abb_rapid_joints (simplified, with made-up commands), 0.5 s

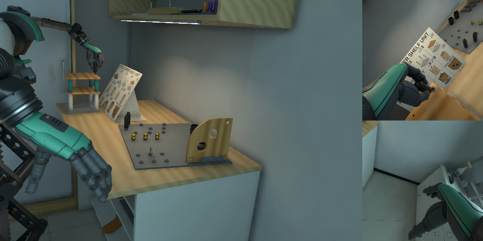R joints -4 54 42 103 64 -87 -12, 401 -548 1036, 0 0 -100, 100 0 0, 96, tips 15 -12 123, 21 106 124, 4 106 125, -13 107 122, -28 104 102. L joints 62 120 -76 70 143 -60 -62, 231 740 1068, 3 1 -100, -100 1 -3, 14, tips 15 -32 124, 23 -60 125, 6 -62 125, -10 -43 56, -22 -42 51. Torso joints 301. Base. Camera 520 -1010 1303, 12 95 -29, 99 -10 8
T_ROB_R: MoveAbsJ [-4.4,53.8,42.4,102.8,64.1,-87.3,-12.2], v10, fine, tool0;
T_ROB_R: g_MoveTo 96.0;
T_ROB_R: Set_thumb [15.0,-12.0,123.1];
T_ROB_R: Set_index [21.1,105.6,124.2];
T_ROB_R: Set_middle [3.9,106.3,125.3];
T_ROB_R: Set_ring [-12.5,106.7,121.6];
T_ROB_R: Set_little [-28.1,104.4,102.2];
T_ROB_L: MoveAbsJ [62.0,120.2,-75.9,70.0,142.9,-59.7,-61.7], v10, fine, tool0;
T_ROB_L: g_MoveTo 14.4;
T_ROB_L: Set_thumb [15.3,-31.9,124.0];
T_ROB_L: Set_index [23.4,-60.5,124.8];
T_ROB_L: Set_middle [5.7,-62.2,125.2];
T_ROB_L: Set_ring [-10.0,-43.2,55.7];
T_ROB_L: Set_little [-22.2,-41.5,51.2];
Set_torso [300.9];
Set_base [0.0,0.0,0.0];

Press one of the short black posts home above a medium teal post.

T_ROB_R: MoveAbsJ [-4.3,53.8,42.3,102.8,64.1,-87.3,-12.0], v10, fine, tool0;
T_ROB_L: MoveAbsJ [62.4,118.9,-78.0,71.1,142.6,-57.0,-61.4], v40, fine, tool0;
T_ROB_L: g_MoveTo 0.1;
T_ROB_L: Set_thumb [15.6,-42.4,121.0];
T_ROB_L: Set_index [22.6,-56.4,123.8];
T_ROB_L: Set_middle [6.0,-56.2,123.0];
T_ROB_L: Set_ring [-10.1,-43.4,55.5];
T_ROB_L: Set_little [-21.9,-41.5,51.2];
